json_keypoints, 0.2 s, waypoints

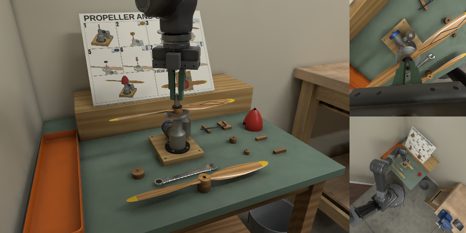R 585 194 177, 0 0 -100, -54 -84 0, 11. Base. Camera 17 411 396, 85 -32 -42, -35 -94 -1
{"arm": {"points": [584.3, 193.9, 297.1, 593.0, 206.5, 177.1, 576.3, 180.9, 177.1]}, "base": [0.0, 0.0, 0.000]}

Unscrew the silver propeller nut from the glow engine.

{"arm": {"points": [583.4, 193.7, 297.2, 584.5, 203.6, 177.2, 582.8, 183.7, 177.2]}}
